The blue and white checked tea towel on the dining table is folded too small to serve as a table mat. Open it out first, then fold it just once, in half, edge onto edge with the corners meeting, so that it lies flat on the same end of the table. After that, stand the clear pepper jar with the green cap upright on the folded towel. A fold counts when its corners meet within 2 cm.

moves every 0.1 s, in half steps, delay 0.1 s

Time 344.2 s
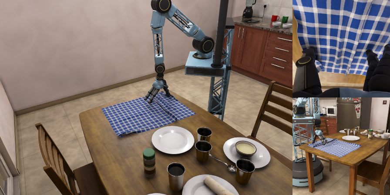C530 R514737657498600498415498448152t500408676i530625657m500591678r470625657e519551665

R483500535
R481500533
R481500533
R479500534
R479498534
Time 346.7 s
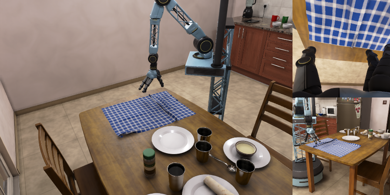C530 R500726681498600499417498445152t500408676i530625657m500591678r470625657e524542683

R438492427502466502500e505508428
R430490416502462502500e506512422
R427490410504460501500e505516428
R426492412504458501500e501518439
R424492415503458504500e498520448
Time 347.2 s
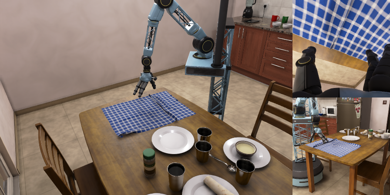C530 R484724662498600501438499422152t500408676i530625657m500591678r470625657e525546666

R426492412503460504500
R423494411503460504500
R424496413502460502500
R422498413500460502500
R422502415501458504500
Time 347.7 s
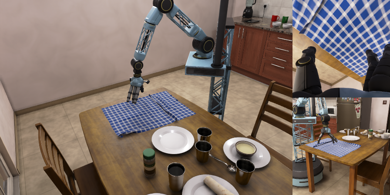C530 R464722640496600502470501405152t500408676i530625657m500591678r470625657e521553655

R422504415499456504500
R422508415499456504500
R421510419499458504500
R421512419499458504500
R420512417497458505500e463558485
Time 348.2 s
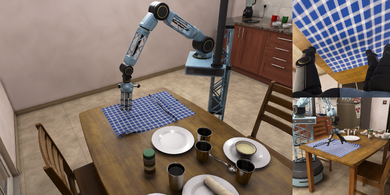C530 R444724619493600500507501400152t500408676i530625657m500591678r470625657e512566652

R420512417497458505500e463564485
R422512417499458506500
R423518421499466504500
R428522430499476504500
R446532452498488502500
